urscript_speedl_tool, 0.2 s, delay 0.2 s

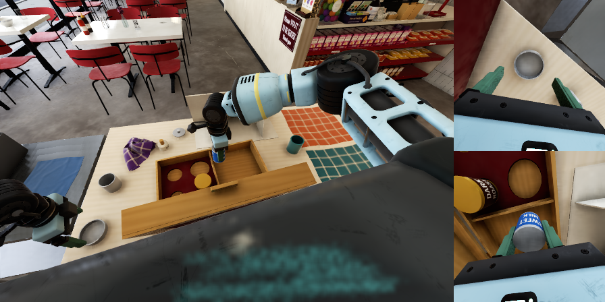R -32 512 399, 0 100 -1, -26 1 97, 49. L -452 539 133, -1 100 1, -54 -1 84, 100. Base. Head -17 52. Camera 621, 0 78 62, 100 0 0

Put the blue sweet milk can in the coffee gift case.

speedl(in_tool([0.121, -0.012, -0.001, -0.01, -0.01, 0.16]), a=5) # right
rq_move(164) # right
speedl(in_tool([0.000, 0.000, 0.000, 0.00, 0.00, 0.00]), a=5) # left
rq_move(23) # left
set_base([0.000, 0.000, 0.00])
set_head([0.00, 0.00])
